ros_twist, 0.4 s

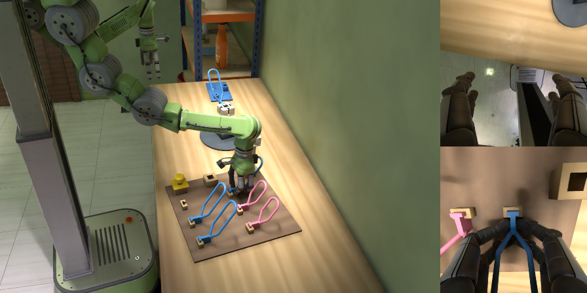R 515 -418 832, -4 0 -100, -2 100 0, 6, tips 18 -11 145, 18 11 145, -18 10 144, -18 -9 144. L 340 187 1045, 0 0 -100, 0 -100 0, 126, tips 18 74 147, 18 -74 147, -18 -74 147, -18 74 147. Base. Camera 102 -1337 1737, 28 76 -59, 94 -33 1

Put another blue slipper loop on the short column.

right_twist: {linear: {x: 0.000, y: 0.000, z: 0.000}, angular: {x: 0.00, y: 0.00, z: 0.00}}
right_gripper: {position: 0.016}
right_thumb: {thumb_x: 0.000, thumb_y: -0.009, thumb_z: 0.000}
right_index: {index_x: 0.000, index_y: 0.006, index_z: 0.000}
right_middle: {middle_x: 0.000, middle_y: -0.014, middle_z: 0.000}
right_ring: {ring_x: 0.000, ring_y: 0.013, ring_z: 0.000}
left_twist: {linear: {x: 0.000, y: 0.000, z: 0.000}, angular: {x: 0.00, y: 0.00, z: 0.00}}
left_gripper: {position: 0.126}
left_thumb: {thumb_x: 0.000, thumb_y: 0.000, thumb_z: 0.000}
left_index: {index_x: 0.000, index_y: 0.000, index_z: 0.000}
left_middle: {middle_x: 0.000, middle_y: 0.000, middle_z: 0.000}
left_ring: {ring_x: 0.000, ring_y: 0.000, ring_z: 0.000}
cmd_vel: {linear: {x: 0.000, y: 0.000}, angular: {z: 0.000}}
